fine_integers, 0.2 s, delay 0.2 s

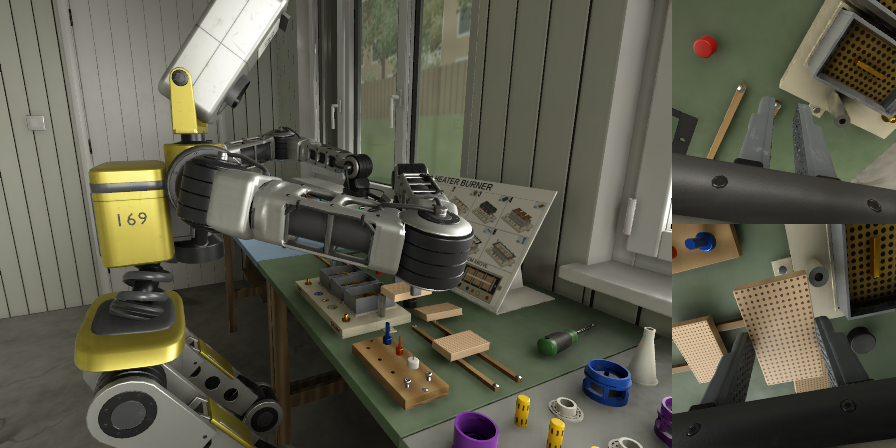R 409 -163 99, 0 0 -100, -3 100 0, 51. L 429 121 101, -2 5 -100, -96 -29 0, 17. Base. Camera -6 -779 398, 38 89 -23, 92 -39 -1
40932,-16347,9908,-517,31392,-71,5083,42885,12113,10149,-24971,18556,701,1680,0,0,0

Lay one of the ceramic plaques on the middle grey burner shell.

38271,-5703,10119,-514,31400,-18,4594,46634,19513,9642,-16016,26104,733,1680,-5,-3,-2
